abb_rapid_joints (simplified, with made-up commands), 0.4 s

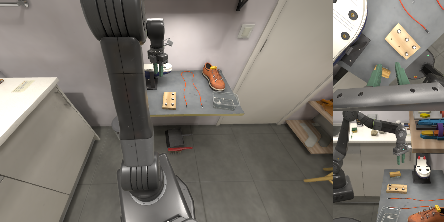R joints 18 30 73 0 78 47, 526 -221 200, 0 0 -100, -91 -42 -1, 31. Torso joints 409. Camera -95 -29 608, 61 -24 -75, -36 -93 0
MoveAbsJ [18.2,29.5,72.6,0.2,77.6,46.9], v10, fine, tool0;
g_MoveTo 31.0;
Set_torso [409.4];

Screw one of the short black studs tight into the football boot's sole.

MoveAbsJ [23.4,26.1,80.6,0.0,73.1,25.4], v200, fine, tool0;
